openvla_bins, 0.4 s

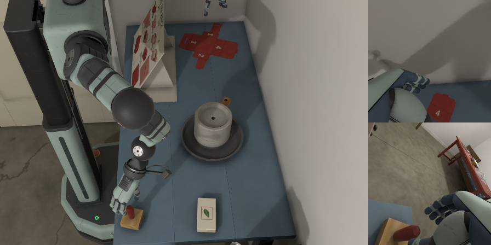R -163 247 1139, 0 62 78, -60 62 -50, 45, tips 13 10 105, 17 67 106, 3 68 106, -11 68 103. L 120 -434 1452, 14 81 57, -76 46 -47, 81, tips 13 11 103, 17 -89 104, 3 -90 105, -11 -90 102. Base. Camera 1167, 0 -62 -78

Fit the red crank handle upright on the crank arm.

128 133 136 128 128 128 142 128 128 128 128 128 128 128 128 128 128 128 128 128 128 128 128 128 128 255 128 128 128 128 128 128 128 128 128 128 128 128 128 128 128
